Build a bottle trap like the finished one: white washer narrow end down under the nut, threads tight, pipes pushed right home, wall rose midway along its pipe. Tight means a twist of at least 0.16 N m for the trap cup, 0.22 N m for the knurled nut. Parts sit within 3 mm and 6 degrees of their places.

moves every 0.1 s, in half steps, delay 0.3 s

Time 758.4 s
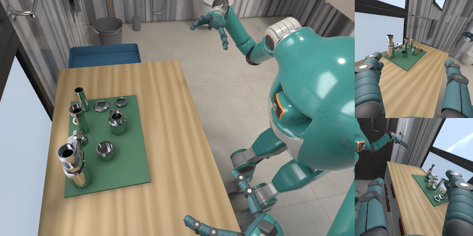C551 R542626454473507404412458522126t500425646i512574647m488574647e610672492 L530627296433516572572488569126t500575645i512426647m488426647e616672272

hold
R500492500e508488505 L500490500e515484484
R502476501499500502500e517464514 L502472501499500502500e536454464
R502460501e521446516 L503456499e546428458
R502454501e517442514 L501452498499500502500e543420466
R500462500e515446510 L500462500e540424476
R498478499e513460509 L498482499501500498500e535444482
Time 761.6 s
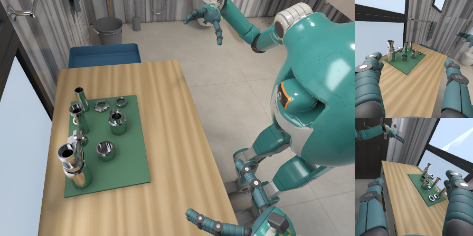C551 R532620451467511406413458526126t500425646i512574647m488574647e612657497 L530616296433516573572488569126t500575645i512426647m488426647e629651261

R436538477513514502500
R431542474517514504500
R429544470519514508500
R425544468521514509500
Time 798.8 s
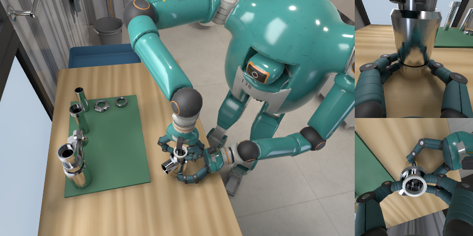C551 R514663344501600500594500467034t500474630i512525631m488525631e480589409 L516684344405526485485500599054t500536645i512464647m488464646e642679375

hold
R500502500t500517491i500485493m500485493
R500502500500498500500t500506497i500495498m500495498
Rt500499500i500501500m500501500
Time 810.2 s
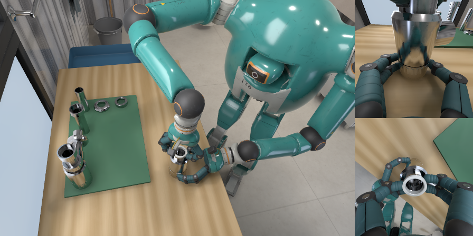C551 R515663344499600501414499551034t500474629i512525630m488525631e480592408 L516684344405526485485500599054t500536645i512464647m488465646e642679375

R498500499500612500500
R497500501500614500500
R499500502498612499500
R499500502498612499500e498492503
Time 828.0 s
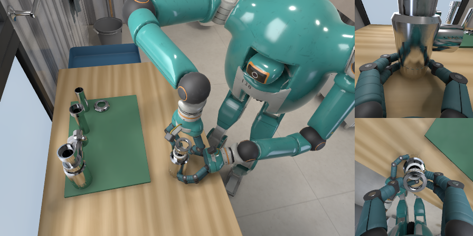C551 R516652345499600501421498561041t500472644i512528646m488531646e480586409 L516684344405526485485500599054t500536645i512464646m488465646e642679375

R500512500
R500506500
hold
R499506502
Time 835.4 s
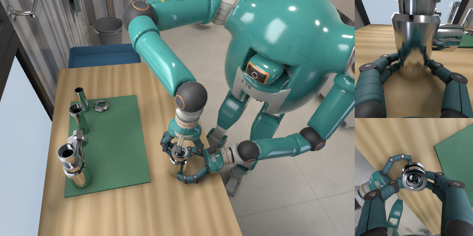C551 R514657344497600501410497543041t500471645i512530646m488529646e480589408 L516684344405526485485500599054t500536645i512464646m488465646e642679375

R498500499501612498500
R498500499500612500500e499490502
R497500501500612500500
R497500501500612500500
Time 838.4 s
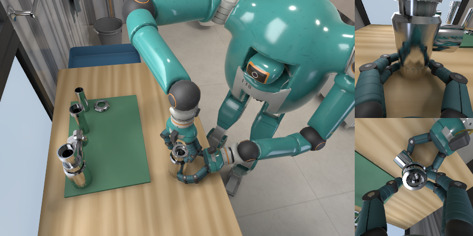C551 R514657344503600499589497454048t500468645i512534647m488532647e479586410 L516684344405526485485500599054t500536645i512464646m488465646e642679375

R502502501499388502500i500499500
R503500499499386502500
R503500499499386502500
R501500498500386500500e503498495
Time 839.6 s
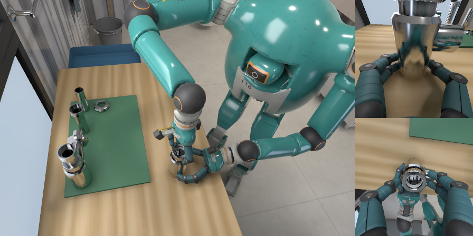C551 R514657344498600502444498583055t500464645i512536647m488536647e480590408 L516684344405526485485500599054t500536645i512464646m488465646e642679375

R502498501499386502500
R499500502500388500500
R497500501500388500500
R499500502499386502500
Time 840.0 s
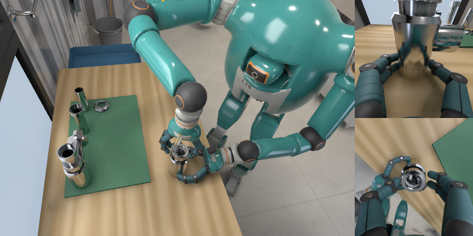C551 R514657344497600500402497522055t500464645i512536647m488536647e480589409 L516684344405526485485500599054t500536645i512464646m488465646e642679375

R499500502499386502500e497498505
R499500502500388500500
R500500500500388500500t500504500i500496500m500496500
R500500500499388502500i500495500m500495500
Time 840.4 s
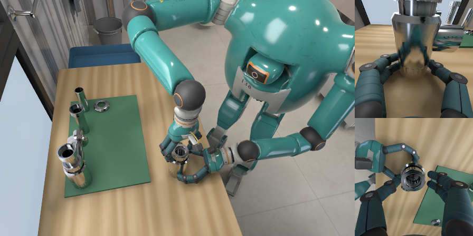C551 R514657344498600498427497432055t500464645i512536647m488536647e479591410 L516684344405526485485500599054t500536645i512464646m488465646e642679375

R500500500499394502500t500504500i500495500m500495500
R500500500500436500500t500504500i500495500m500495500
R500500500500480500500t500504500i500495500m500495500
R500500500500508500500t500499500i500500499m500495500
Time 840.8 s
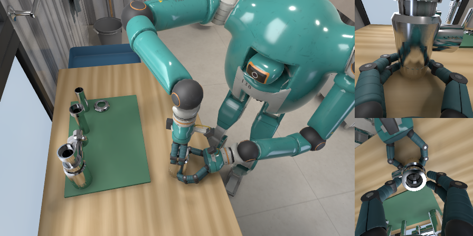C551 R514658344500600497492497400050t500466645i512533647m488533647e478591411 L516684344405526485485500599054t500536645i512464646m488465646e642679375

R500500500500526500500t500507499i500494499m500495499
R500500500500560500500t500522494i500484496m500485496e501490498
R502500501500594500500t500534486i500474492m500475491
R503500499501610498500t500536484i500471491m500472490
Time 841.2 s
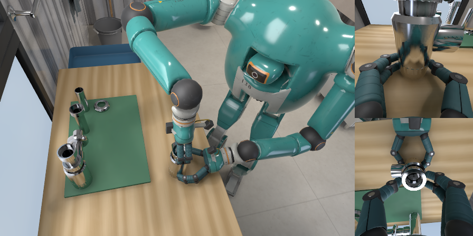C551 R514657344501600497514497401046t500467645i512531646m488529647e478592411 L516684344405526485485500599054t500536645i512464646m488465646e642679375

R501500498501610498500t500536484i500470490m500471490
R501500498501612498500
R501500498500612500500m500472490
R501500498500612500500i500470490e504492493
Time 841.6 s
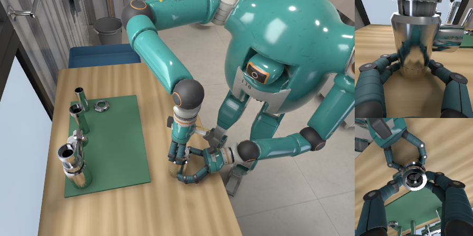C551 R514658344499600498448498415041t500471645i512530646m488528646e479591410 L516684344405526485485500599054t500536645i512464646m488465646e642680375

R499500497501612498500
R499500497501612498500
R499500497500614500500
R498500496500614500500
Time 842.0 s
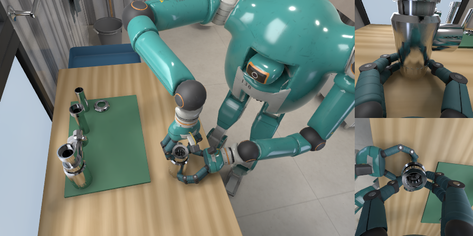C551 R514658344497600499404497472041t500471645i512530646m488528646e479590409 L516684344405526485485499599054t500536645i512464646m488465646e642680375

R498500496500612500500e505492496
R497500498501612498500
R497500498499612497500
R498500499500612500500
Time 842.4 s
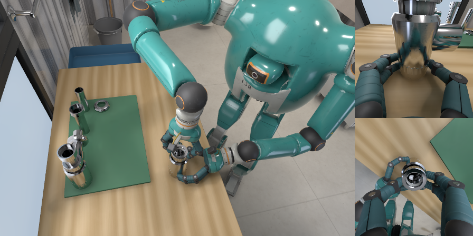C551 R514658344497600501415497553041t500471645i512530646m488528646e480590408 L516684344405526485485499599054t500536645i512464646m488465646e642680375

R498500499500612500500
R498500499500612500500e499492502
R496500499498612499500
R494500501498612499500
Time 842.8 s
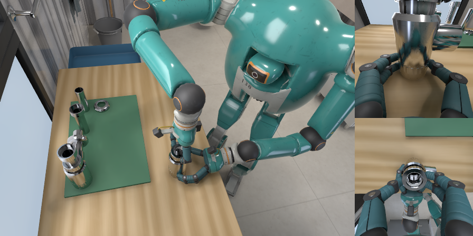C551 R514658344499600503483497599041t500471645i512530646m488528646e481589408 L516684344405526485485500599054t500536645i512464646m488465646e642679375

R494500501500610500500
R496500502500612500500
R496500502500612500500e497488508
R496498502500612500500
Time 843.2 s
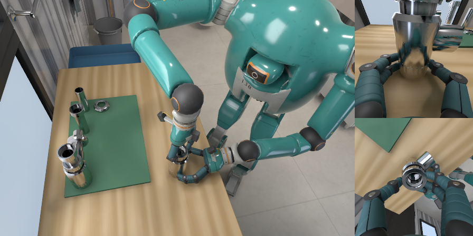C551 R514658344501600502562497578041t500471645i512530646m488528646e480588408 L516684344405526485485500599054t500536645i512464646m488465646e642680375

R499500502500612500500
R499500502500612500500
R499498502500604500500
R499498502500566500500
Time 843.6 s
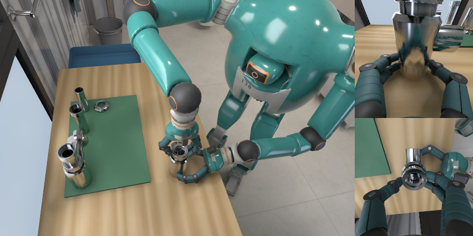C551 R514658344502600501600498506041t500471645i512530646m488528646e480586409 L516684344405526485485500599054t500536645i512464646m488465646e642679375

hold
R499498502500504500500
hold
hold
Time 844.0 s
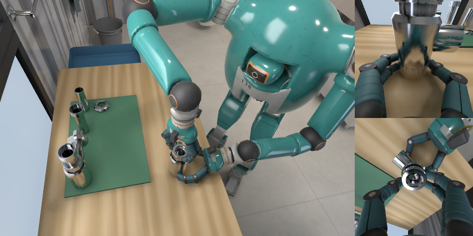C551 R514658344502600499579498439041t500471645i512530646m488528646e479586410 L516684344405526485485500599054t500536645i512464646m488465646e642679375

R500498500500498500500t500528489i500477493m500478493
Rt500510498i500492499m500492499
R500498500500498500500t500499500i500501500m500501500
R500500500500490500500t500498500i500502500m500502500
R500500500500452500500t500497500i500502500m500502500
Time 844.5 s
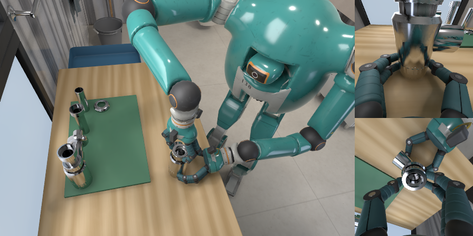C551 R514658344502600499579498439041t500471645i512530646m488528646e479586410 L516684344405526485485500599054t500536645i512464646m488465646e642679375

R500500500499410502500t500496500i500503500m500503500e502500497
R500500500499392502500t500495500i500504500m500506500
R500500500499388502500i500503500m500506499
R501502498500388500500i500501500m500504500
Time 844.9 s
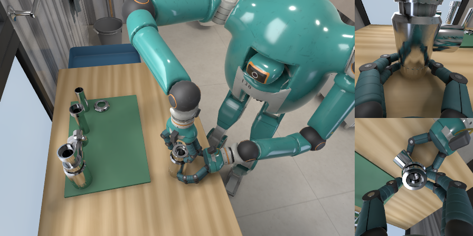C551 R514658344503600499588497453047t500468645i512533647m488531647e479586410 L516684344405526485485500599054t500536645i512464646m488465646e642679375

R501500498502386501500m500501500
R501500498501386503500m500499500
R503500499499386502500
R502500501499388502500e501500498
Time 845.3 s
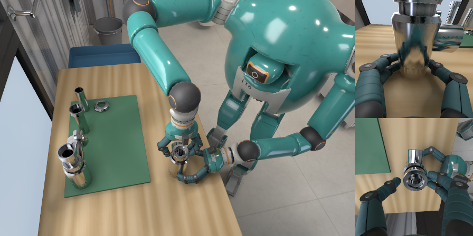C551 R514658344502600502591497542056t500463645i512536647m488537647e480588409 L516684344405526485485500599054t500536645i512464646m488465646e642679375

R500500500499388502500
R500500500500388500500
R503500499500386500500
R503500499500388500500
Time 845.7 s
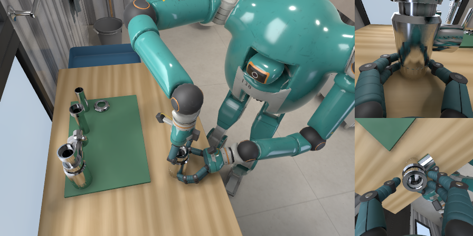C551 R514658344500600503538498593056t500463645i512536647m488536647e480588408 L516684344405526485485500599054t500536645i512464646m488465646e642679375

R502500501499386502500t500504501i500496500m500496500e499498502
R501500503499388502500t500505501i500495500m500495500
R502500501500396500500i500495500m500495500
R502500501500436500500t500502500i500495500m500495500
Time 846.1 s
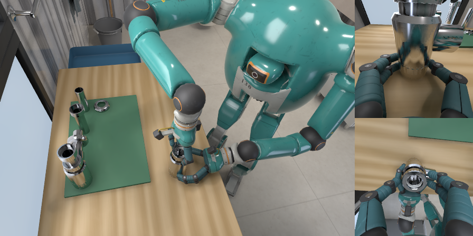C551 R514658344498600502455497589056t500463645i512536647m488536647e480590408 L516684344405526485485500599054t500536645i512464646m488465646e642679375

R500500500500482500500t500500499i500495500m500495500
R498500499500510500500i500495500m500499500
R500500500500526500500i500495500m500501500
R500500500500558500500t500508499i500496499m500495499
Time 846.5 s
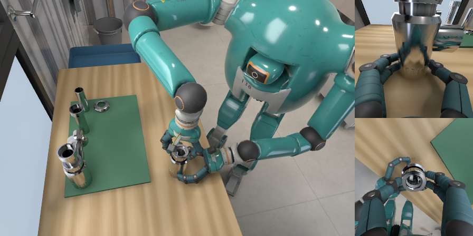C551 R514658344497600500408497539047t500467646i512530647m488531647e480590408 L516684344405526485485500599054t500536645i512464646m488465646e642679375

R500500500500592500500t500523494i500486496m500483496
R498500499501606498500t500535486i500476491m500473491e502492497
R498500499501608498500t500536484i500473489m500471489
R498500499500608500500t500536484i500471489m500469489
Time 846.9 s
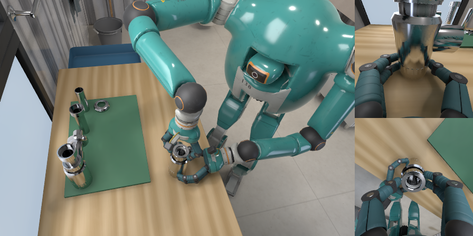C551 R514658344497600501420497560045t500467645i512527647m488530647e480590408 L516684344405526485485500599054t500536645i512464646m488465646e642679375

R500498500500610500500
R500498500500610500500
R498498499500610500500
R498498499498610499500
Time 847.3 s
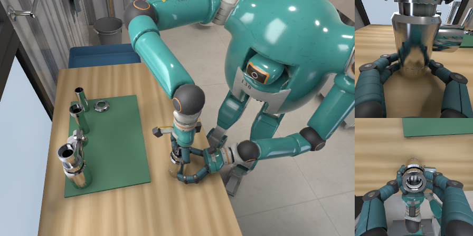C551 R514658344499600503487497599041t500470645i512527646m488529646e480589408 L516684344405526485485500599054t500536645i512464646m488465646e642680375

R498498499498610499500e498490506
R498498499501608498500
R498498499501610498500
R500500500500608500500
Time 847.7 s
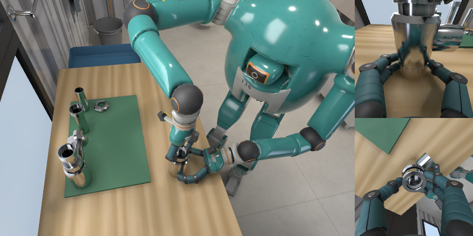C551 R514658344501600502572498569041t500470645i512527646m488529646e480588409 L516684344405526485485499599054t500536645i512464646m488465646e642679375

R500498500500608500500
R500498500498610499500e497488505
R498498499498602499500
R498498499500564500500
